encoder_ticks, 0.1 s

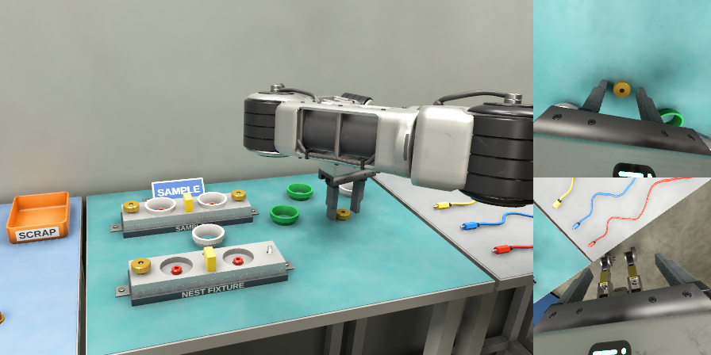R joints 118 34 -92 104 -64 98 -109, 388 -110 279, 0 0 -100, 0 -100 0, 110. L joints 77 56 -88 89 83 -81 69, 476 317 22, 0 -1 -100, -58 81 -1, 52. Torso joints 426. Base. Camera -422 438 491, 91 4 -41, 6 -100 4
3392,2436,999,3226,1319,3158,805,110,2919,2687,1049,3061,2991,1130,2831,52,426,0,0,2048

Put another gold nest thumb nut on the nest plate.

3392,2436,999,3227,1319,3158,805,110,2913,2685,1048,3058,2988,1137,2829,52,426,0,0,2048
